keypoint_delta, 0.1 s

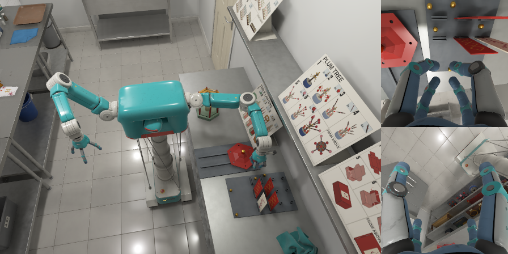R -570 1168 690, 0 100 0, 99 0 17, 126, tips 0 -73 123, 72 0 123, 0 72 123, -72 0 123. L 406 1348 695, 1 99 -13, 79 -9 -60, 26, tips 0 20 123, 20 0 123, 0 -20 123, -20 0 123. Base. Camera 2451, 0 81 59, 100 0 0

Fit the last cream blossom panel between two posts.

R500500501500500500500500500 L500500501500499499500499499t500500500i500500500m500500500r500500500 B548500500
